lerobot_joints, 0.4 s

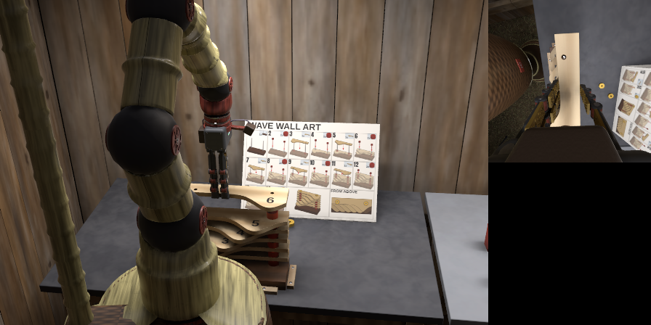R joints 11 -23 53 104 0 46 -90, 414 -77 261, -1 0 -100, 98 -19 0, 43. Torso joints 285. Camera -888 -145 1015, 88 1 -47, -2 -100 -4
{"j1.pos": 11.4, "j2.pos": -22.7, "j3.pos": 52.7, "j4.pos": 103.7, "j5.pos": -0.3, "j6.pos": 46.4, "j7.pos": -90.5, "grip.pos": 33, "t1.pos": 285.1}

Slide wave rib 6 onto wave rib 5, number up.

{"j1.pos": 11.3, "j2.pos": -22.0, "j3.pos": 53.6, "j4.pos": 103.6, "j5.pos": -0.5, "j6.pos": 44.9, "j7.pos": -90.2, "grip.pos": 23, "t1.pos": 285.1}
